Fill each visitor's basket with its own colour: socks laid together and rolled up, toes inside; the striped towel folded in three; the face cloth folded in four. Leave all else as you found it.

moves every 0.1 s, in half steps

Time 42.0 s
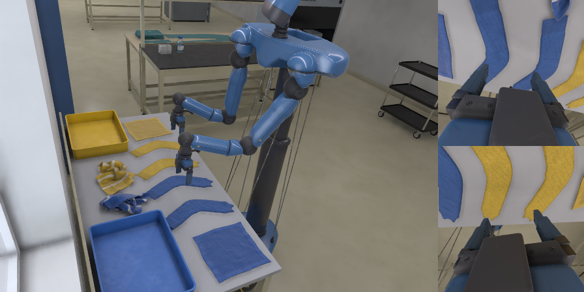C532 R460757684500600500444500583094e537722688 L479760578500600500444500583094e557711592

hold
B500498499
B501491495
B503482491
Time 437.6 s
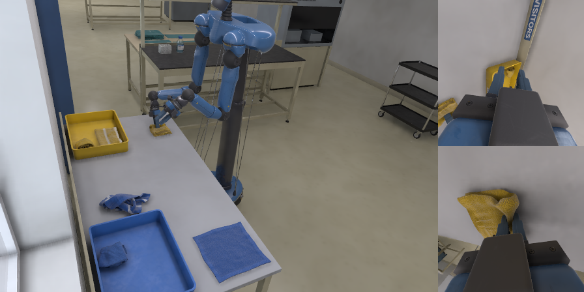C532 R416801771516595474449531580012e480734818 L433728663431564467442424472029e529734721

hold
hold
R502492498498500498500
R504482496494500496500
R504470494490500493500
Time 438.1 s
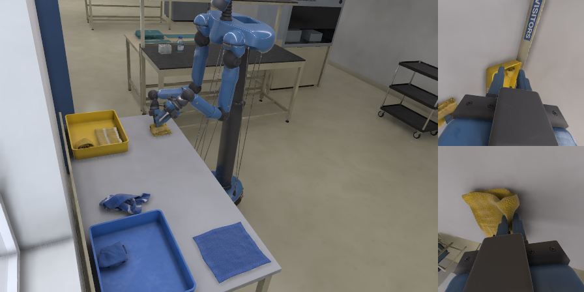C532 R417799770517594472450533580012e480734818 L433729663431564467442424472029e529734721

R505458492489500491500
R507448490487500491500
R509444489486498493500
R509442489486500493500
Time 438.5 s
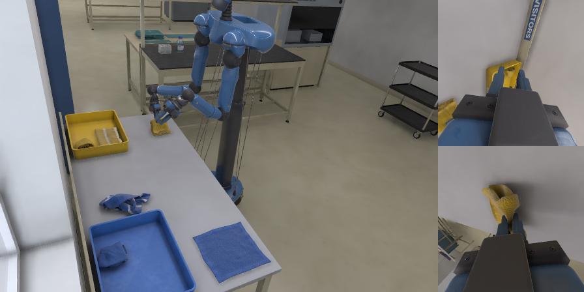C532 R418787768523590462452544576012e480734818 L433728663431564467442424472029e529734721

R507442488489502491500
R501448490490510493500
R494454494490518495500
R486460499492526497500
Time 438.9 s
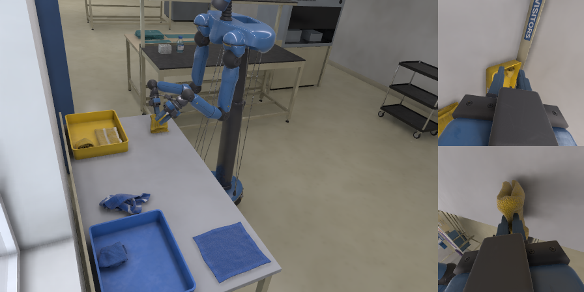C532 R418776766522586454462552577012e480734819 L433728663431564467442424472029e529734721

R478462500494530498500
R472466502494532498500
R466468504494532498500
R464468503494532498500
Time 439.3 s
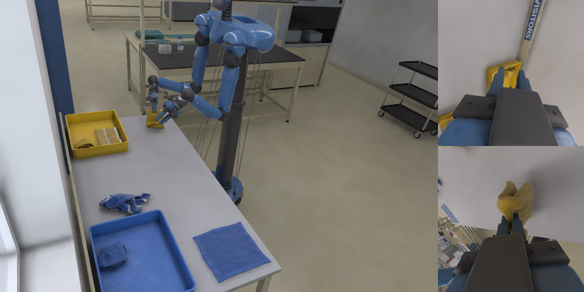C532 R412769767513584447479555581012e480734819 L433728663431564467442424472029e529734721

R460468503494532500500
R460468503494530500500
R462468505494532498500
R462466503494532500500
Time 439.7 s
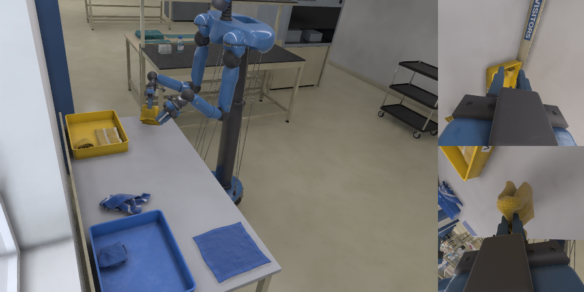C532 R403761768499581441502559581012e479734819 L433728663431564467442424472029e529734721

R462466503494530502500
R460466503492530503500
R460466503492532503500
R460468503492532503500
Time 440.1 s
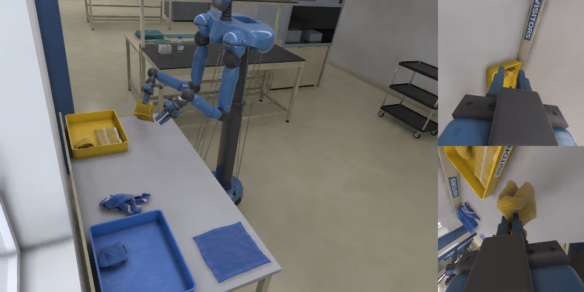C532 R394754768483577439518564575011e478734819 L433728663431564467442424472029e529734721

R458468503492532503500
R458468505492532503500
R456466505492530503500
R454466505492530503500
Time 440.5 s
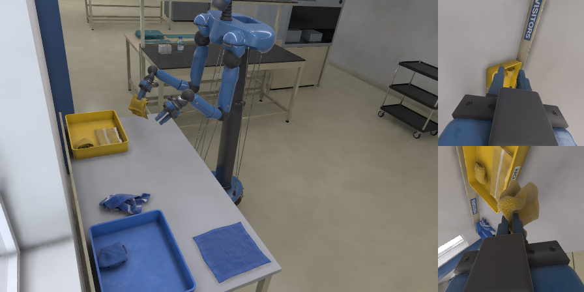C532 R384747769467573440533568565011e476734819 L433728663431564467442424472029e529734721

R454464505492532503500
R454464505492532503500
R452462504492530503500
R448460504492530505500
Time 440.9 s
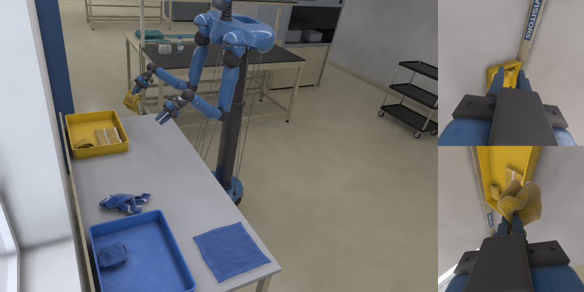C532 R375740770454569444544572553011e472734818 L433728663431564467442424472029e529734721

R446456504493530508500
R444456504493530508500
R440452504493532510500
R438452503493532510500
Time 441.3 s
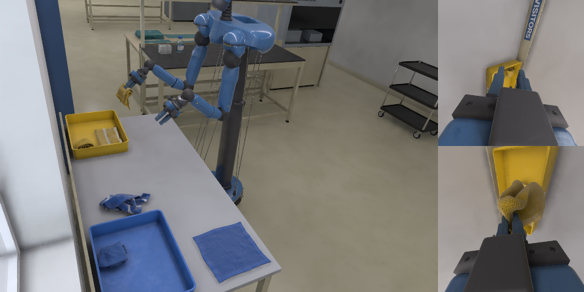C532 R360729771436562455550578537011e466732816 L433728663431564467442424472029e529734721

R440452504493530510500
R450460502493524508500
R464470501496516506500
R480484503498508504500
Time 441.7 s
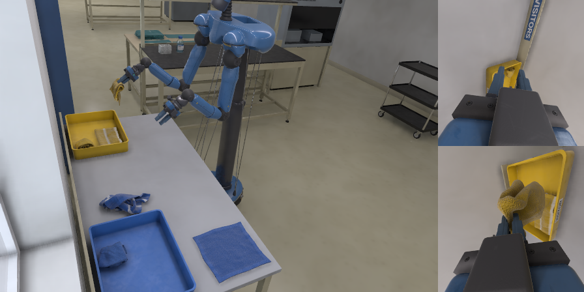C532 R350721772427557463551582526011e458730812 L433729663431565467442424472029e529734721

hold
R502498500498502500500
R502498500
hold
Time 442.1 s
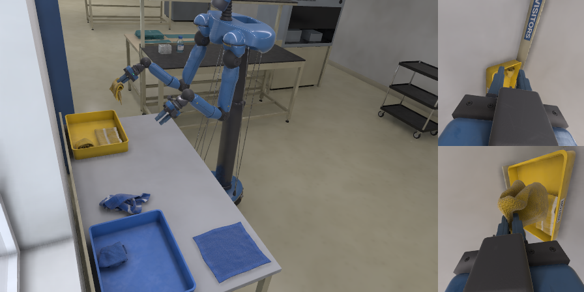C532 R350721772426557464552582525011e458730812 L433728663431564467442424472029e529734721

hold
hold
hold
hold
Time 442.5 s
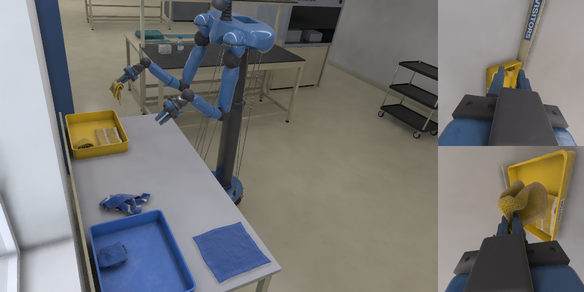C532 R350721772426557464552582525011e458730812 L433729663431565467442424472029e529734721

hold
hold
hold
hold
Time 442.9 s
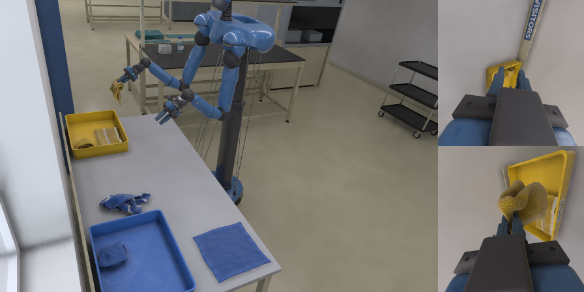C532 R350721772426557464551582525011e458730812 L433728663431564467442424472029e529734721

hold
hold
hold
hold
hold
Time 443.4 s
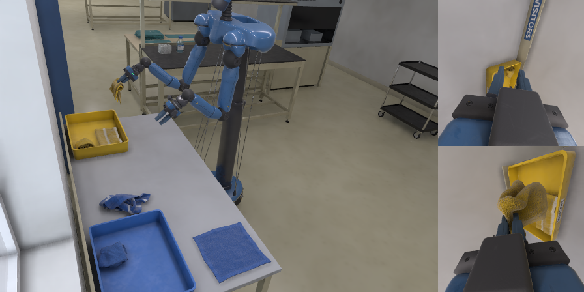C532 R350721772426557464552582525011e458730812 L433728663431564467442424472029e529734721

hold
hold
hold
hold
B503501500
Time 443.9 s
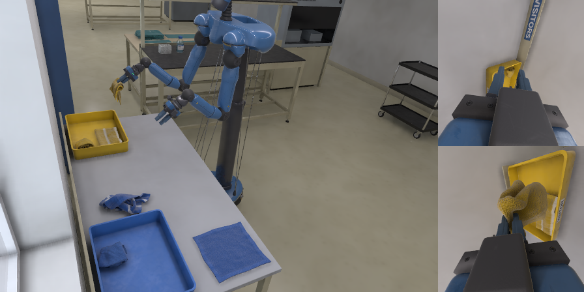C532 R350721772426557464551582525011e458730812 L433728663431564467442424472029e529734721

B509505500
B516509500
B523512500
B529515500
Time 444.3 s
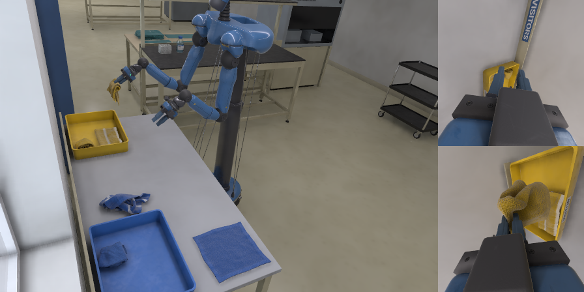C532 R345720765426557464551582525011e454730807 L428728657431564467442423472029e525734715

L494504494500500500500 B532516500
B531516500
B528515500
B524513500
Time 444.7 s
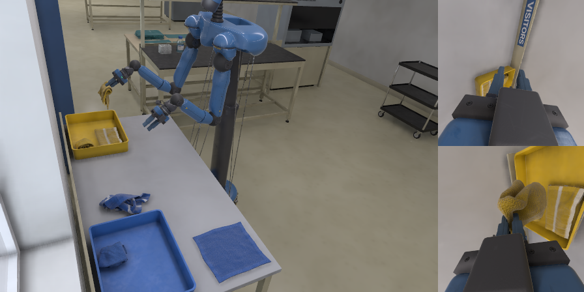C532 R335721752427558464552582525011e445730794 L418729644431564467442424472029e516734703

B518509500
B510505500
hold
hold
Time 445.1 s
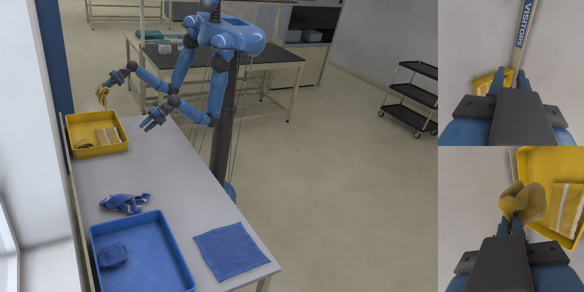C532 R333721748427557464552582525011e441730789 L416729640431564467442424472029e512734698

B500500500
R502500502 L502500502
R498512498e500512500 L498512498e500512500
R498528496e500528500 L498530496e500528500
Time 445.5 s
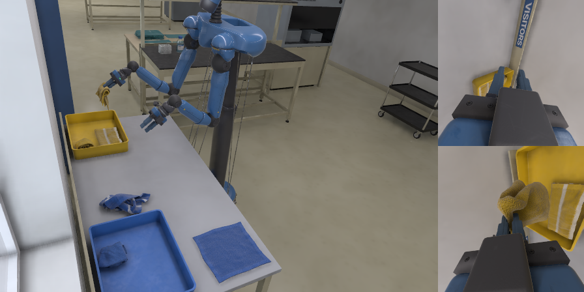C532 R333723749426557464552582525011e441731790 L416730641431564467442423472029e512735698

R498540498e500540500 L498542498e500540500
R500548500e504544500 L500548500e504542502
R502550502e506544502 L502548502e506542504
R502544502e502542500 L502542502e502540502
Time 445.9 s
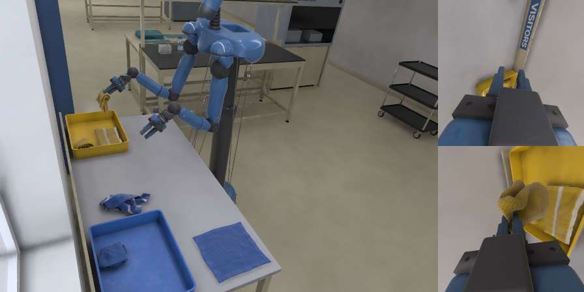C532 R333733749426557464551582525011e442740790 L416741640431564467442423472029e513744698

R502538500e500540500 L502538500e500540500
R500538500e500540500 L500540500e500540500
R500540500e500540500 L500540500e500540500
R500540500e500540500 L500540500e500540500
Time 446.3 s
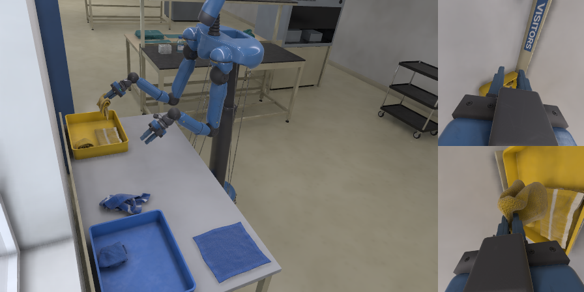C532 R333742749426557464552582525011e442749790 L416750641431564467442423472029e513753699

R500536500e498540500 L500536500e498540500
R502530500e496540498 L502532500e496540498
R502520500e494532498 L502520500e492534495
L500506500
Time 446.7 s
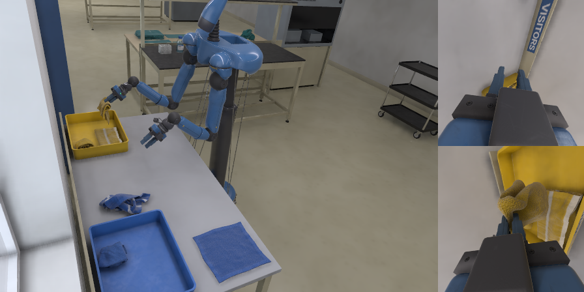C532 R333748749426557464552582525011e441757789 L416756641431564467442423472029e512762698

hold
hold
hold
hold
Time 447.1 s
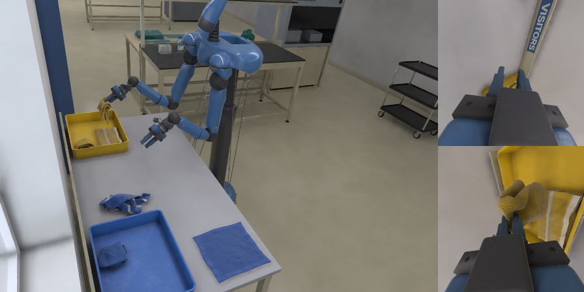C532 R333748749426557464551582525011e441757789 L416756641431564467442423472029e512762698

hold
hold
hold
hold
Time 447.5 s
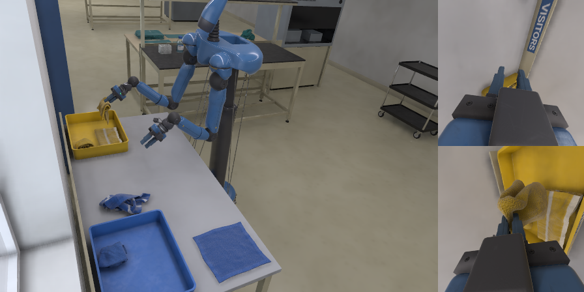C532 R333748749426557464552582525011e441757789 L416756641431564467442423472029e512762698

hold
hold
hold
hold
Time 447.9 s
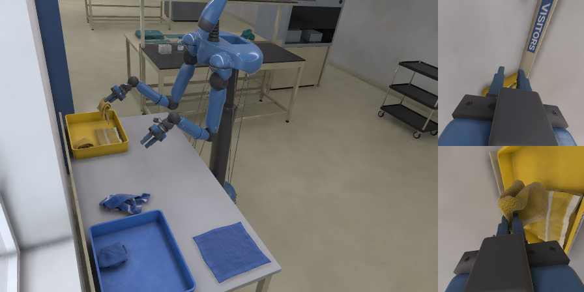C532 R333748749426557464552582525011e441757789 L416756641431564467442423472029e512762698

hold
hold
hold
hold
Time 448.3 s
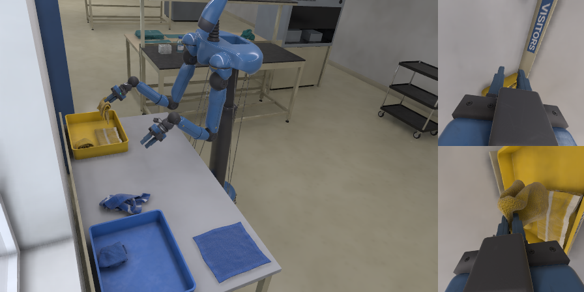C532 R333748749426557464552582525011e441757789 L416756641431564467442423472029e512762698

hold
hold
R484506495
R465512489500500498500
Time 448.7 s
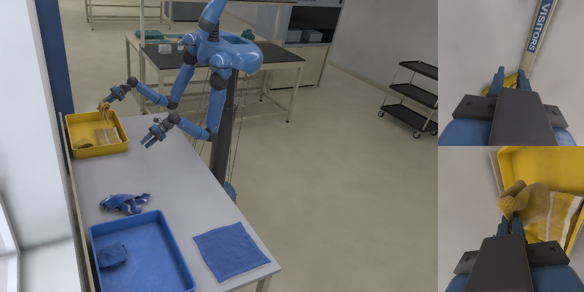C532 R331749748427557464552582525011e440757789 L416756641431564467442423472029e512762698

R447518482502500496500
R435526477502502494500
R432526475502502494500
R435524477502500494500
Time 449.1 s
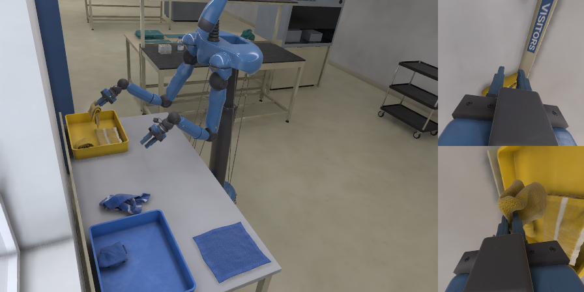C532 R318754744429561465555579526011e429752785 L416756641431564467442423472029e512762698

R439522480502500494500
R441520480
R445518480502500496500
R449516482502500494500
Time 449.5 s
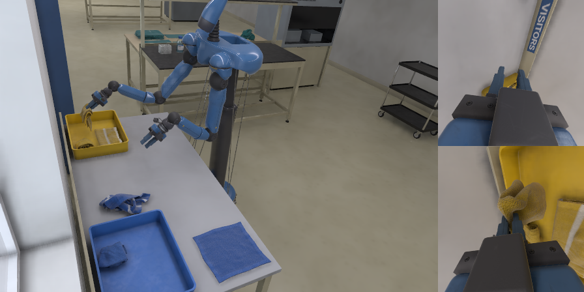C532 R304759738431564466558577528011e419745782 L416756641431564467442423472029e512762698

R451514482502502494500
R453512483502502496500
R455512485502500496500
R457512485500500496500
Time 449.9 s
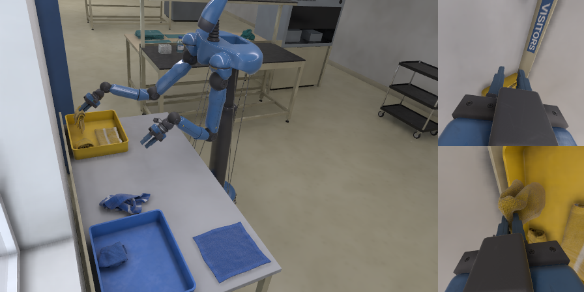C532 R293762734433567468560574529011e409736778 L416756641431564467442423472029e512762698

R459510485500500496500
R461510485502500496500
R463508487502500494500
R467506488
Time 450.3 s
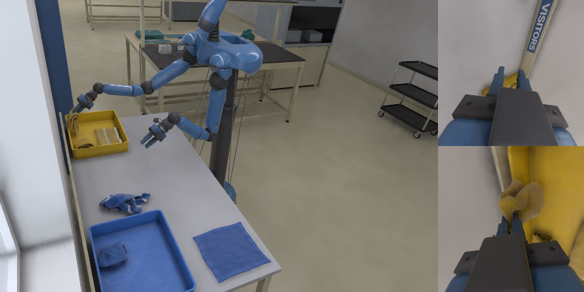C532 R284764731435569468562572530011e400725775 L416756641431564467442423472029e512762698

R477504490502500496500
R486502495
R492498497
hold
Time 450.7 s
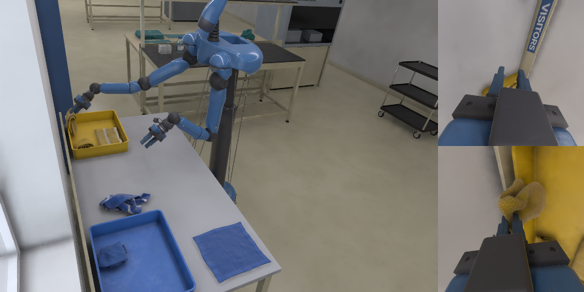C532 R281765730436570469563571531011e395717773 L416756641431564467442423472029e512762698

hold
hold
hold
hold
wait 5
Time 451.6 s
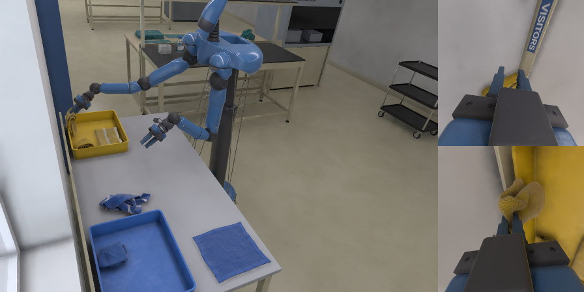C532 R281765730436570469563571531011e395717773 L416756641431564467442423472029e512762698

R502508502502500498500
R504518502502500496500
R506524502
R512526505502500494500
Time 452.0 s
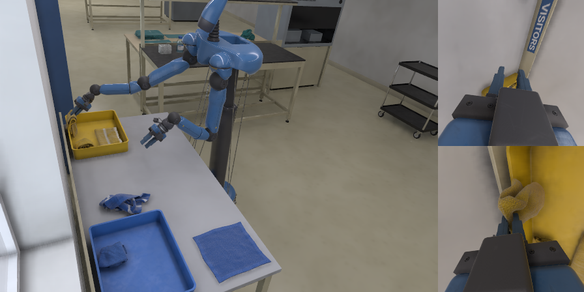C532 R282769730438572469565569532011e394716773 L416756641431564467442423472029e512762698

R521526510503500492500
R527522514502500494500
R527524514502500494500
R525526512502500494500
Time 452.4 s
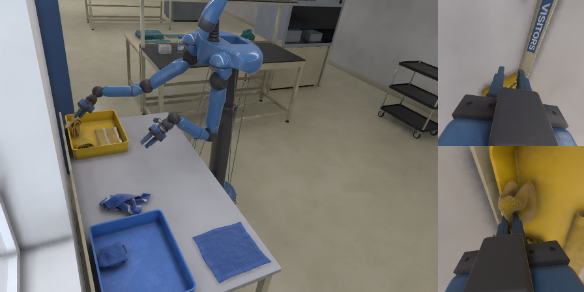C532 R288775733441575471568566533011e398722775 L416756641431564467442423472029e512762698

R523528512505500492500
R521528512505500492500
R519528509503500492500
R519528509502500494500
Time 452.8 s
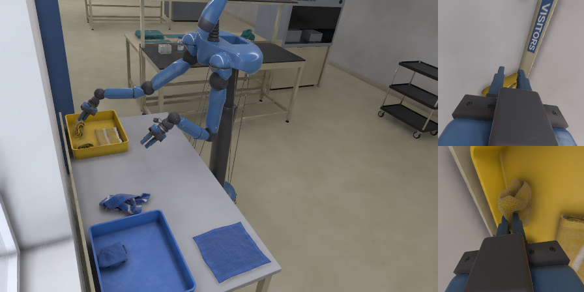C532 R292780735445579472571562535011e400726776 L416756641431564467442423472029e512762698

R519530509504500494500
R519530509505500492500
R516524507
R510518505502500496500
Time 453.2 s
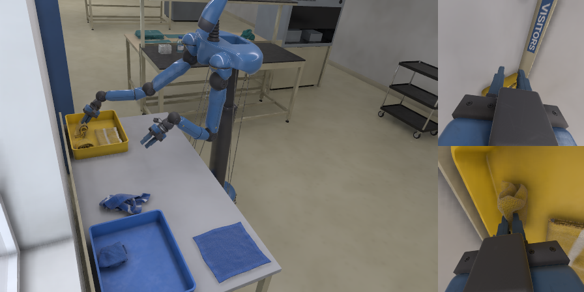C532 R296787737448581474573558536011e402728776 L416756641431564467442423472029e512762698

hold
R502500500
R502500500
hold
hold
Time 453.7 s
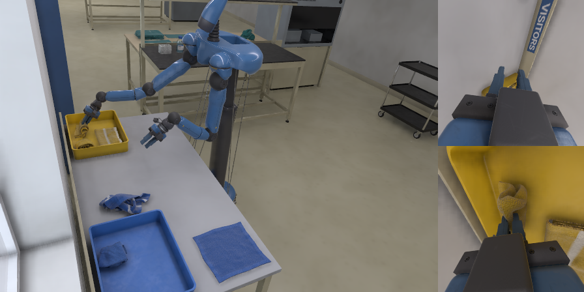C532 R296788737448582475573557536011e402728776 L416756641431564467442423472029e512762698

R502502502500500498500
R506506504500500496500
R512512507502500494500
R518516507504500494500
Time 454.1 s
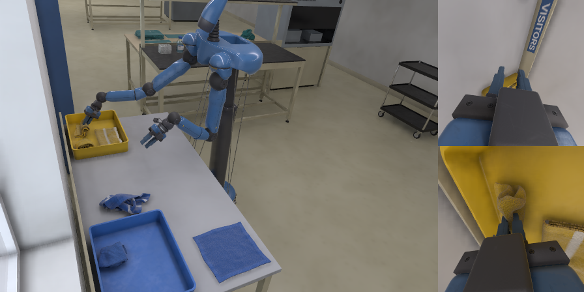C532 R297789738450583475575555537011e402728776 L416756641431564467442423472029e512762698

R519518509505502492500
R521520510503502492500
R519518509503500492500
R519518509505500492500
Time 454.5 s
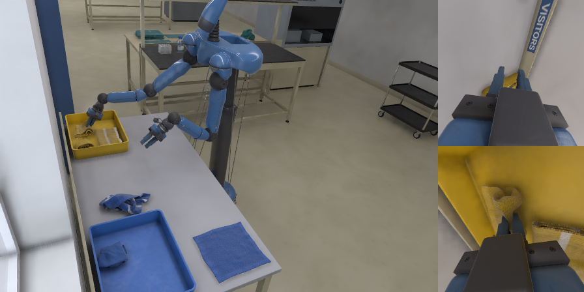C532 R302794740454586478578551538011e404731777 L416756641431564467442423472029e512762698

R517516509505500492500
R514514507
R508508505
R504504500500500498500
